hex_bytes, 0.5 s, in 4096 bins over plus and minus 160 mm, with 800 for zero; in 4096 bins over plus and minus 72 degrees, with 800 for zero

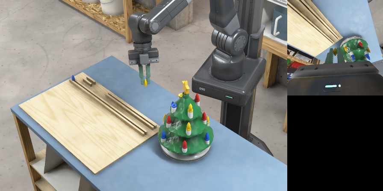R -42 1100 1455, 3 94 -33, 99 0 10, 12. Base. Camera 1298, -3 63 78, 100 4 0

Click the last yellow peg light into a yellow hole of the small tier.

3FFBEC7487AF7F0707FFF800800800
